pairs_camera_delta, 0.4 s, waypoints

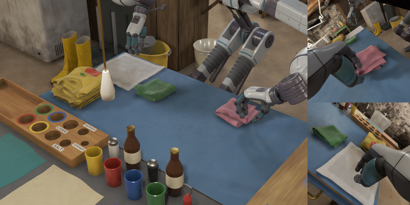R -75 -246 2058, 3 84 55, -52 48 -71, 10, tips 21 43 153, 29 74 154, 6 73 154. L 361 48 1647, -13 73 67, 74 52 -42, 25, tips 21 -35 153, 30 -80 155, 6 -81 154. Base. Camera 1805, -3 -83 -55

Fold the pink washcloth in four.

R: position x=+0 y=+0 z=+0 grip=+1 thumb thumb_x=+0 thumb_y=+0 thumb_z=+0 index index_x=+0 index_y=+0 index_z=+0 middle middle_x=+0 middle_y=+0 middle_z=+0 | L: position x=+2 y=+7 z=+11 rotation rx=-0.1 ry=+0.0 rz=-0.1 grip=+1 thumb thumb_x=+0 thumb_y=+0 thumb_z=+0 index index_x=+0 index_y=+0 index_z=+0 middle middle_x=+0 middle_y=+0 middle_z=+0
